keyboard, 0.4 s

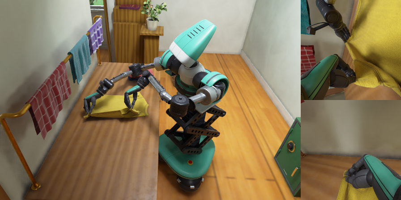R -374 879 1064, -2 65 -76, -100 0 3, 0, tips 16 39 125, 22 52 126, 3 47 124, -12 47 121, -28 49 109. L -106 834 1069, -1 77 -64, 100 -1 -3, 0, tips 13 -39 125, 21 -51 126, 3 -50 125, -12 -47 121, -28 -49 109. Base. Camera 1737, 1 59 81, 100 -2 0

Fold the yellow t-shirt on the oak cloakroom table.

R> d1 s1 i1 L> a1 s3 i1 q1
